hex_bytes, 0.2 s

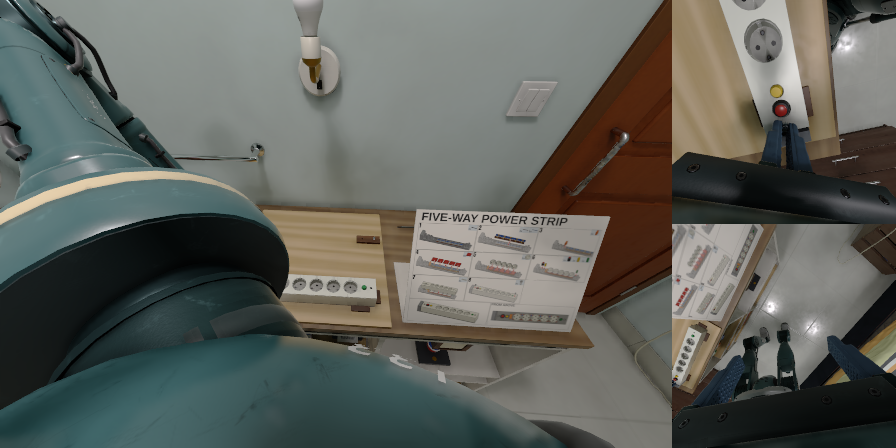R 381 163 4, 0 100 0, 68 0 -73, 110. L -244 526 329, 0 100 -1, -51 0 -86, 8. Base. Head 47 45. Camera 600, 0 70 71, 100 0 0

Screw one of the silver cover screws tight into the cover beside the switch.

8008008008008008000008047E88008057FEA79CB5800800800800800
